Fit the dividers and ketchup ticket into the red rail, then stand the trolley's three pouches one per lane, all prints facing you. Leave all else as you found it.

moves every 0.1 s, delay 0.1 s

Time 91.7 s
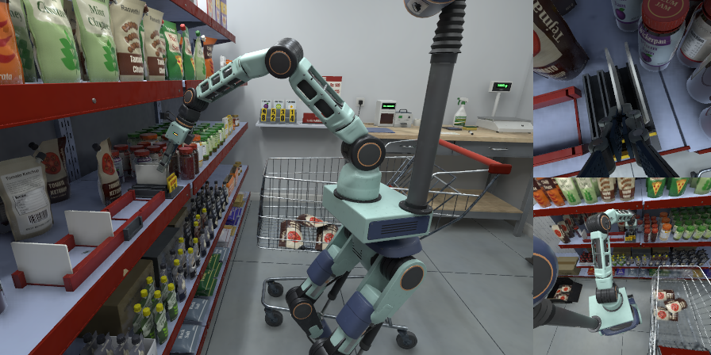C518 R405581516450587503507501600003e513488476

R500492500
R500485500
R500482500
R500484499
R502489490500500501500
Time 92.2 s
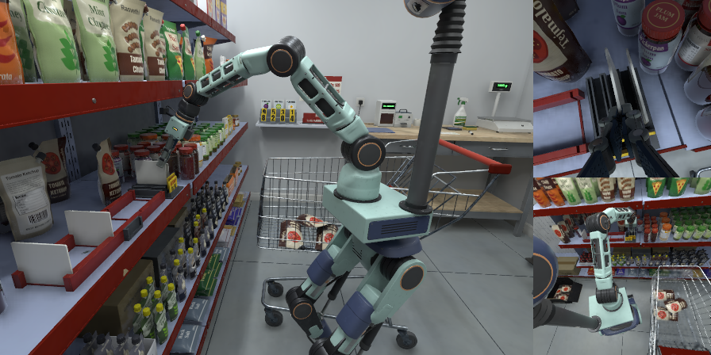C518 R405575516450587503506501600003e515486476

R504494479
R504497467500500501500
R502498458500501501500
R502499453e509497473
R501498451e508499472
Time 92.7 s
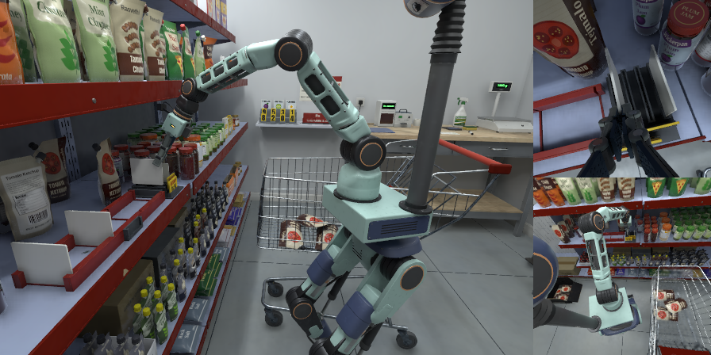C518 R406572497449586503507501600003e520482466

R500498449500499499500e507500474
R500498449e507502475
R501498448
R501498448499500499500
R501500452
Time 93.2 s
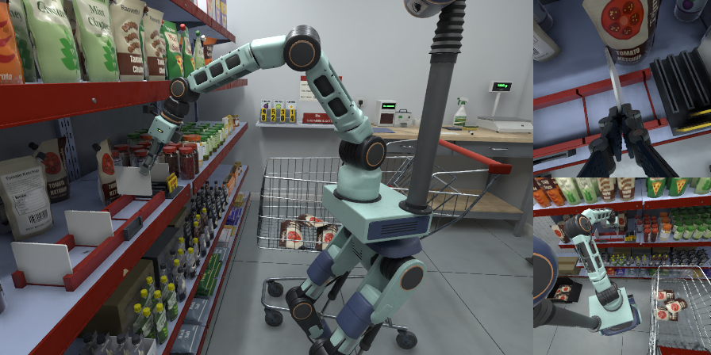C518 R406571471450586503507500600003e524484452

R501503460
R501502470
R501502480
R500502491
R500501497
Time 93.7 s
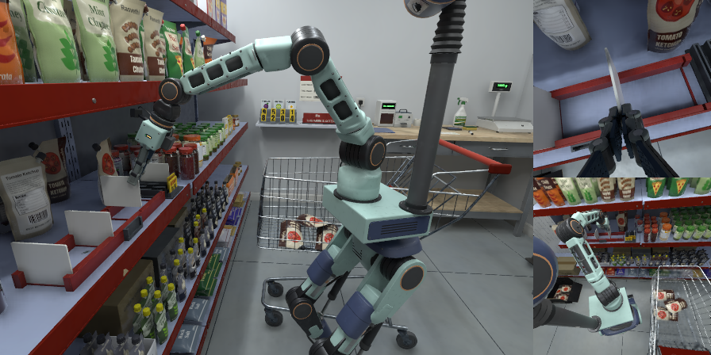C518 R407572454450587503507501600003e525486445

hold
hold
hold
R500501500501500500500
R500503500
R500505500
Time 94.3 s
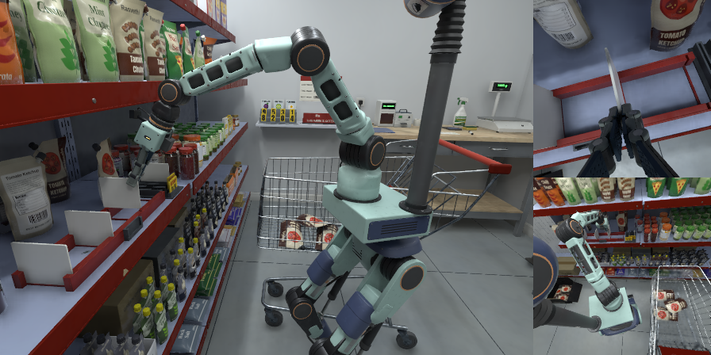C518 R406573454450587503507500600003e525486445

R500506500
R500505500
R500505500
R500505500
R500506500
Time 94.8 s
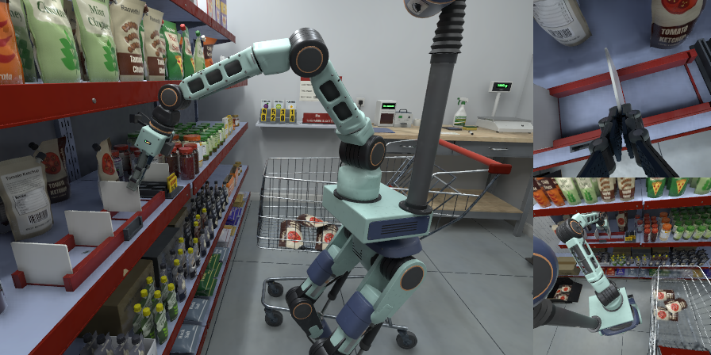C518 R406576454450587503507500600003e525486444

R500506500
R500505500
R500505500
R500506500
R500506500
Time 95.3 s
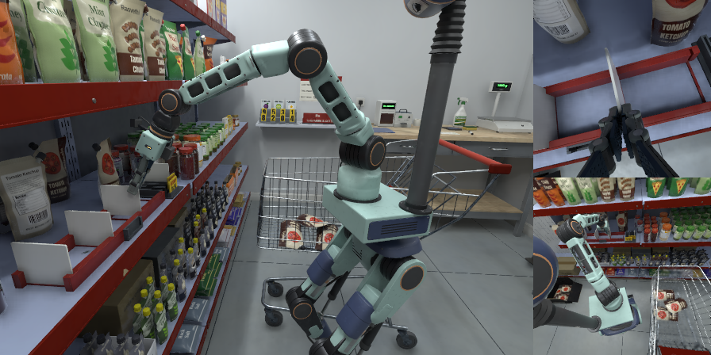C518 R406579454450587503507500600003e524487444

R500505500
R500505500
R500506500
R500505500
hold
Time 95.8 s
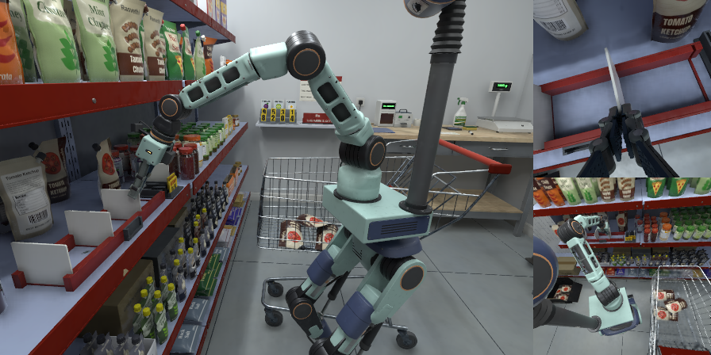C518 R406582454450587503507500600003e523488444

hold
R500500500
hold
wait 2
R500500500500500500510
hold
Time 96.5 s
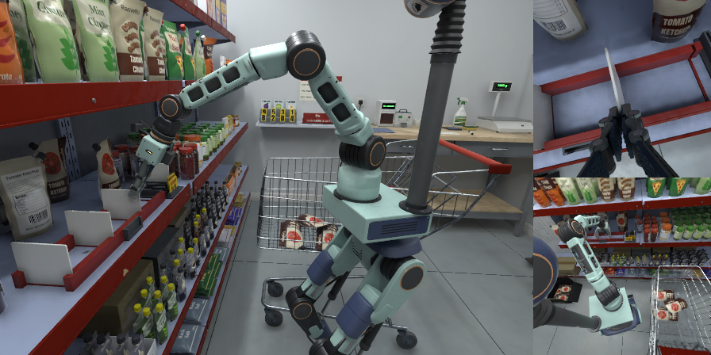C518 R406582454450587503507500600005e523488444

hold
hold
R500496500
R500487500
R501478504500499501500
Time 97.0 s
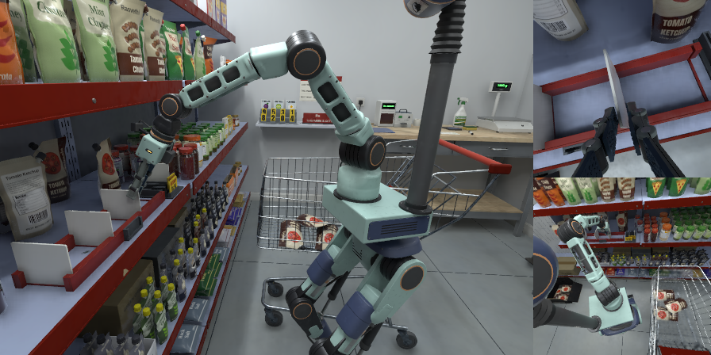C518 R406578454450587503506500600016e524487444

R502471513500498501500
R502472527
R503484543
R504497555500499499500
R505502559
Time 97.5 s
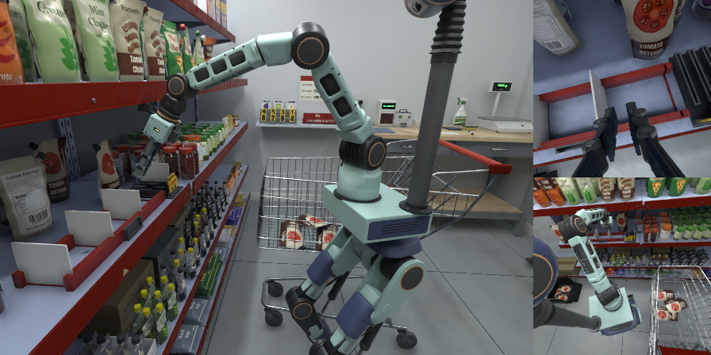C518 R408569475450587502504500600016e526481455

R505503560500501499500
R506503559e494499523
R506503558
R506503558500501500500
R506504555
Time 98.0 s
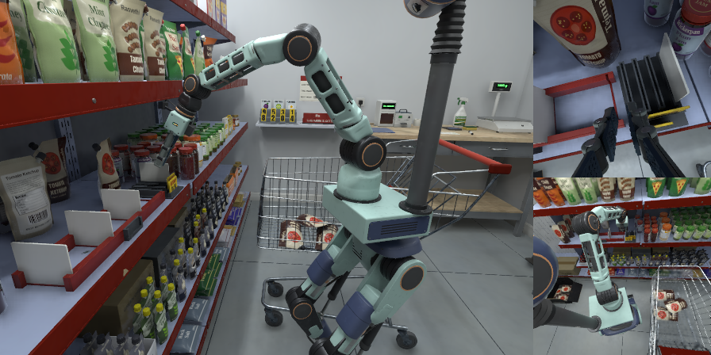C518 R412571504451587502506501600016e523480470

R505504548
R504503539
R503502528501501500500
R502501517
R501500507
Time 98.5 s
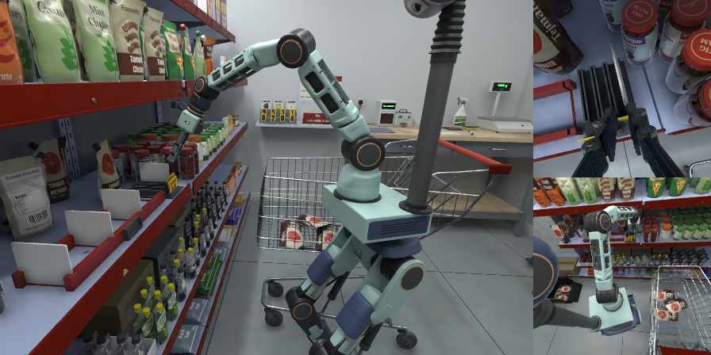C518 R414572523451587503506500600016e521481479

hold
hold
R494506500
R488512500
R485516500
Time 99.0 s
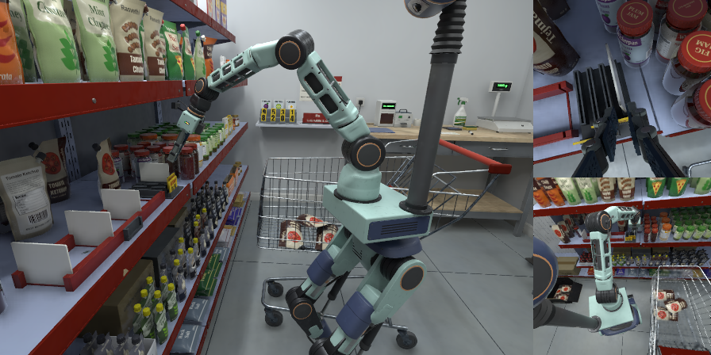C518 R411576523451587503507500600016e518483480

R485515500
R486513500
R488511500
R494506500
hold
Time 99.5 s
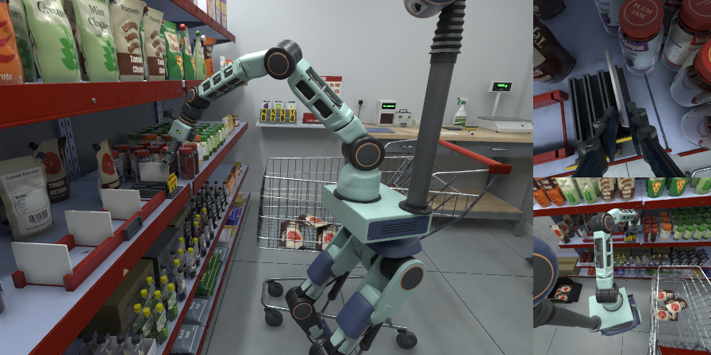C518 R405581524451587503507500600016e512489481

hold
hold
R500500500500500500484
hold
hold
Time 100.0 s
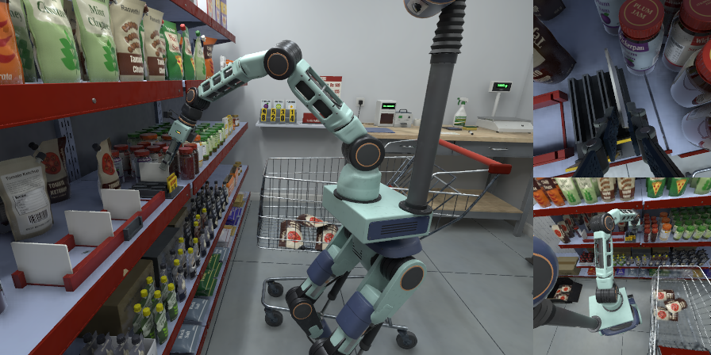C518 R406581524451587503507500600003e512489481

hold
hold
hold
R500499500
R500493500
R500485500
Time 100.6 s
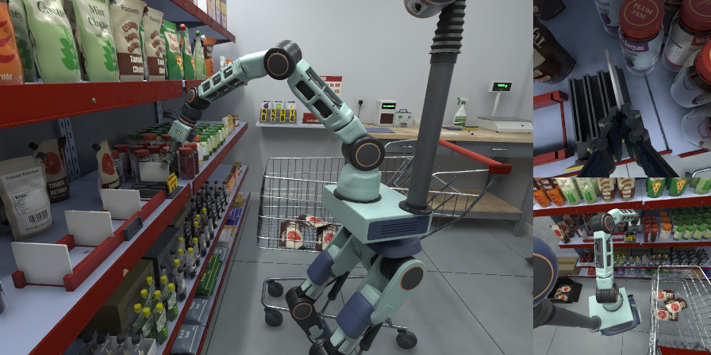C518 R406580524451587503507500600003e513488481

R500482500
R500483498
R501489488500500501500
R502495475500501502500e509492484
R503498461500501502500e511491477
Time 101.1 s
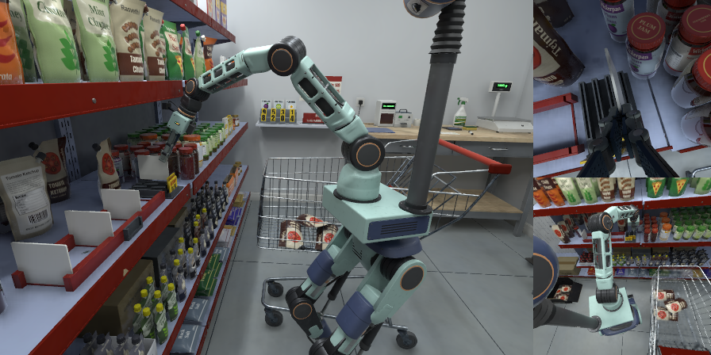C518 R406573518449586503507500600003e516485477

R504498452e512491474
R505497451e513493475
R506498455500500499500e511495477
R506500465499499498500e508497483
R504501477
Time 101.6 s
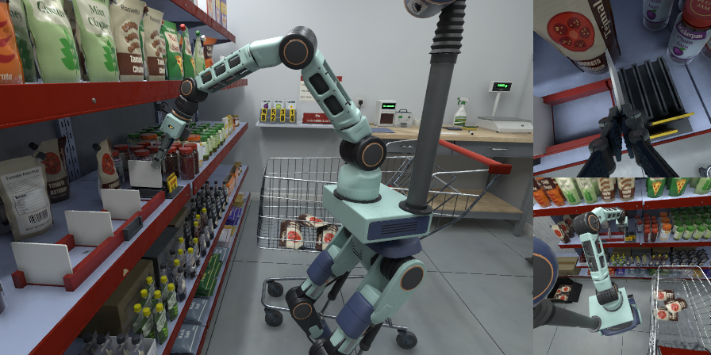C518 R408572494450586504507500600003e522482464

R502502489
R501500496
R500499500500500500500
R500500500
hold
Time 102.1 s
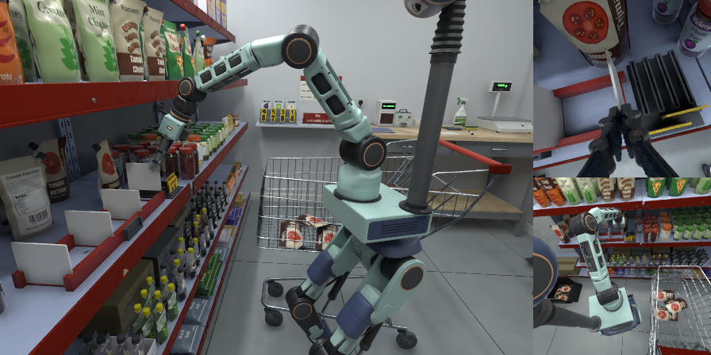C518 R409572491450587503507500600003e523481463

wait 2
R500502500501500500500
R500504500
R500506500501501500500
R500506500
R500505500
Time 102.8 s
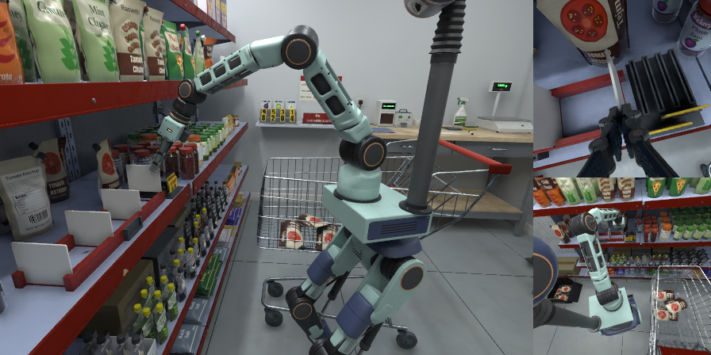C518 R409575491450587505508499600003e522482462

R500505500
R500505501
R500506500
R500506500
R500506500
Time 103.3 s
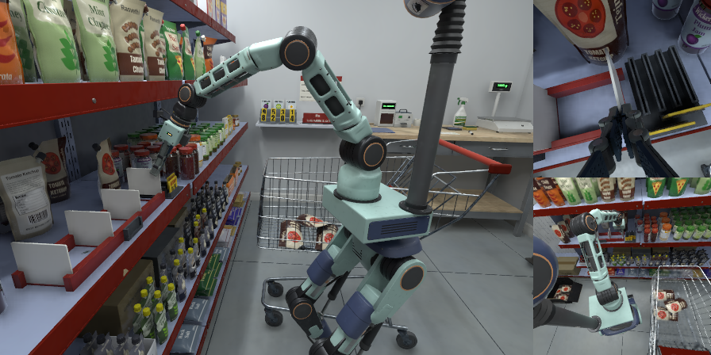C518 R409577491450587504508499600003e521483462

R500505500
R500505501
R500505501
R500505500
R500505500
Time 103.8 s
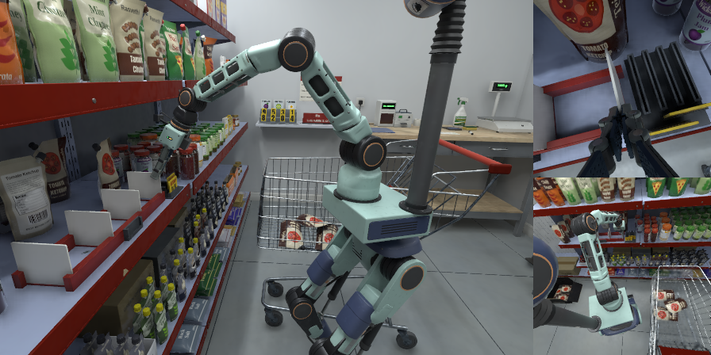C518 R409581491450587504508499600003e520483462

R500506500
hold
R500500500
hold
hold
hold
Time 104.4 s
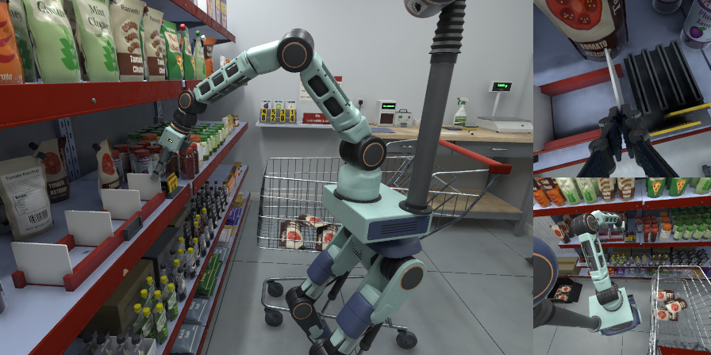C518 R409582491450587504508499600003e520484463

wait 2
R501500500500500500540
R501500500500500500540
R500500500500500500540
R500500500500500500540
R500500500500500500540
R500500500500500500540
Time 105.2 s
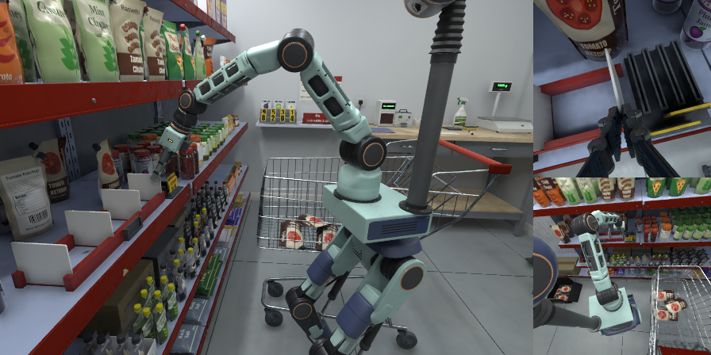C518 R409582491450587504508499600015e520484463

R500500500500500500540
R500500500500500500540
R500500500500500500532
hold
hold
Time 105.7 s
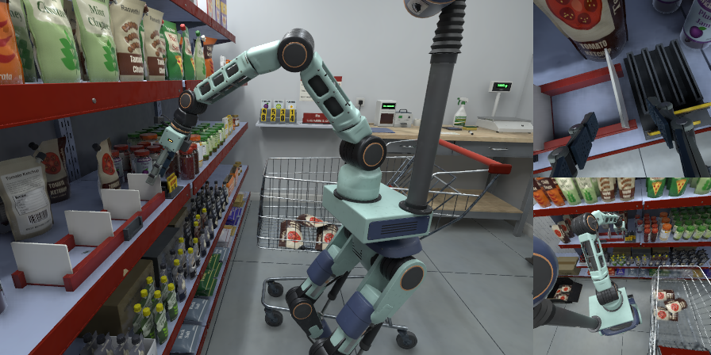C518 R409581491450587504508499600081e520484463

hold
hold
R505500504500499499500
R512499509500498499500
R520498515500498499500
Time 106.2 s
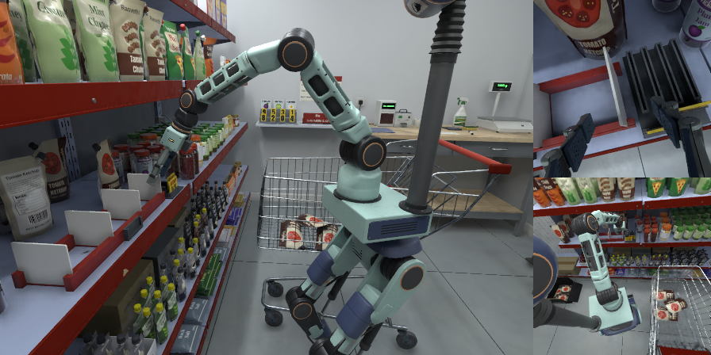C518 R411582493451587504506499600082e521482464

R524497520500497499500
R520498523500498500500
R513499525499501500500
R506499522499502500500
R501499516499502501500
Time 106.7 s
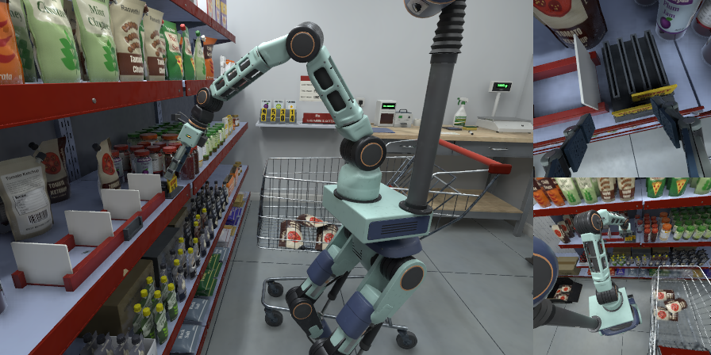C518 R420580506451587502505500600082e526478472

R499500508
R499500503500501500500
hold
R500500500
hold
R498508500500500498500
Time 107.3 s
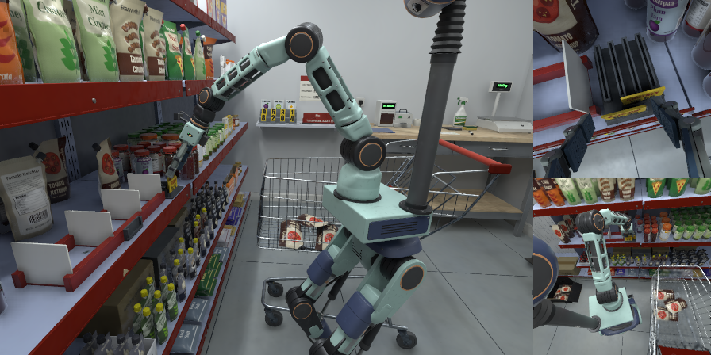C518 R420580507450587503507501600081e526478473

R495518499500500496500
R493523500500500496500
R495520500
R498512501
hold
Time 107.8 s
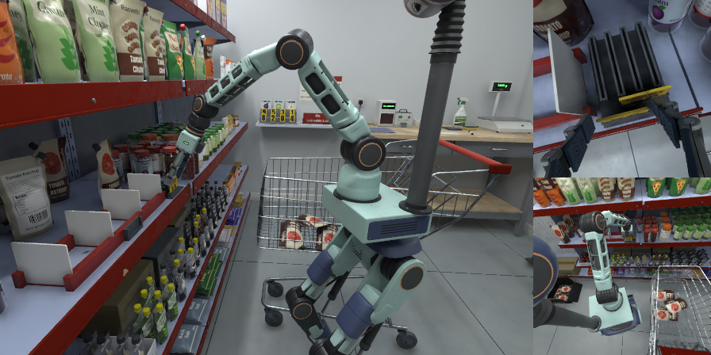C518 R418589507455589502507501600082e519483473

hold
hold
R499500499500500500483
hold
R500500500
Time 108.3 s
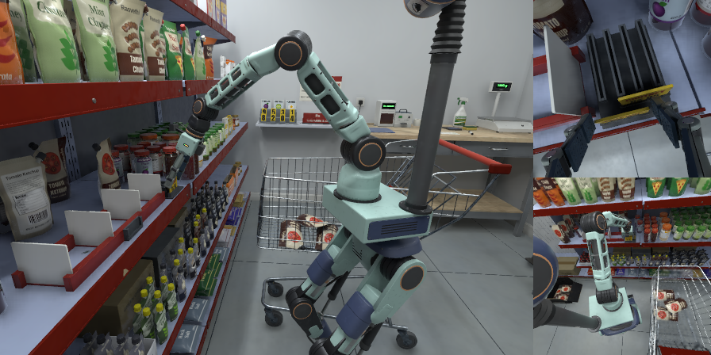C518 R417590507454589502507501600072e519483473

hold
hold
R500494500500500500492
R500488500
R500484500
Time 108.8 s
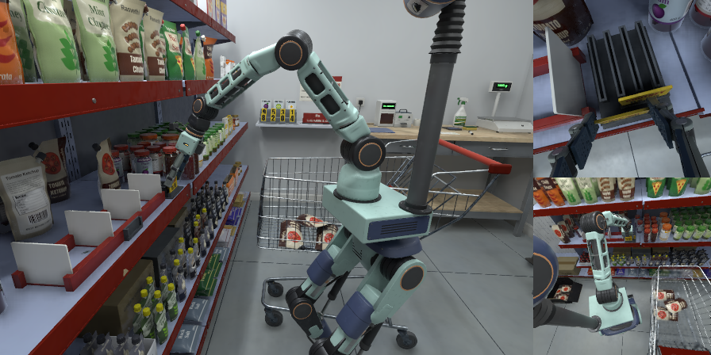C518 R418586507454589502507501600071e520482473

R501486499
R504489492
R509493481501499499500
R509496466e511495480
R504498453500499499500e510497474
